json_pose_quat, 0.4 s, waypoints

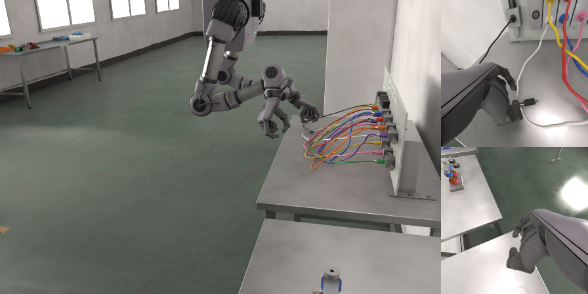R 267 -391 217, 53 -9 -84, -64 -69 -33, 12, tips 15 28 108, 23 65 109, 5 43 74, -11 40 66, -27 38 60. L 316 300 49, 19 -30 -93, -77 -64 5, 11, tips 16 -29 108, 23 -65 109, 5 -44 74, -11 -40 66, -27 -38 59. Base. Camera 460 -1792 710, -27 90 -35, 96 27 -4
{"right": {"position": [0.267, -0.391, 0.217], "rotation": [0.068, -0.880, 0.386, -0.270], "gripper": 0.012, "thumb": [0.015, 0.028, 0.108], "index": [0.023, 0.065, 0.109], "middle": [0.005, 0.043, 0.074], "ring": [-0.011, 0.040, 0.066], "little": [-0.027, 0.038, 0.060]}, "left": {"position": [0.316, 0.300, 0.049], "rotation": [0.097, 0.892, -0.415, 0.154], "gripper": 0.011, "thumb": [0.016, -0.029, 0.108], "index": [0.023, -0.065, 0.109], "middle": [0.005, -0.044, 0.074], "ring": [-0.011, -0.040, 0.066], "little": [-0.027, -0.038, 0.059]}, "base": [0.000, 0.000, 0.000]}

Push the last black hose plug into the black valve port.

{"left": {"position": [0.324, 0.297, 0.002], "rotation": [0.096, 0.896, -0.404, 0.155], "thumb": [0.016, -0.028, 0.108], "index": [0.022, -0.065, 0.109], "middle": [0.005, -0.043, 0.075], "ring": [-0.011, -0.040, 0.067], "little": [-0.027, -0.037, 0.059]}}
